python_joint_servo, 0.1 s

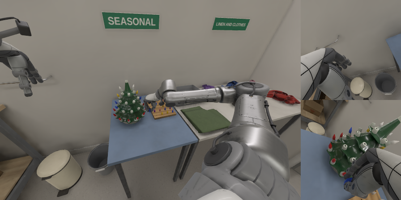R joints 28 91 -35 130 59 -49 31, 563 -389 152, 10 -11 -99, 89 45 4, 2, tips 17 41 134, 27 61 136, 6 56 133, -11 47 60. L joints 104 51 -58 87 -102 96 -123, 628 72 444, 0 0 -100, -100 0 0, 104, tips 9 10 133, 25 -112 135, 6 -113 135, -11 -113 131. Torso joints 674. Base. Head -37 33. Camera 125 -56 592, 67 -51 -55, -61 -80 0
right.servo_j([0.481, 1.582, -0.616, 2.275, 1.031, -0.852, 0.533])
right.gripper.move(0.002)
right.move_thumb(0.017, 0.041, 0.134)
right.move_index(0.027, 0.061, 0.136)
right.move_middle(0.006, 0.056, 0.133)
right.move_ring(-0.011, 0.047, 0.060)
left.servo_j([1.819, 0.888, -1.019, 1.512, -1.778, 1.670, -2.152])
left.gripper.move(0.104)
left.move_thumb(0.009, 0.010, 0.133)
left.move_index(0.025, -0.112, 0.135)
left.move_middle(0.006, -0.113, 0.135)
left.move_ring(-0.011, -0.113, 0.131)
torso.move(0.674)
base.move(0.000, 0.000, 0.000)
head.move(-0.652, 0.575)

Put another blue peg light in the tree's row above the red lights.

right.servo_j([0.573, 1.491, -0.647, 2.363, 0.954, -0.990, 0.551])
right.gripper.move(0.000)
right.move_thumb(0.017, 0.051, 0.130)
right.move_index(0.024, 0.052, 0.133)
right.move_middle(0.006, 0.055, 0.132)
right.move_ring(-0.011, 0.046, 0.060)
left.servo_j([1.819, 0.888, -1.019, 1.511, -1.779, 1.669, -2.152])
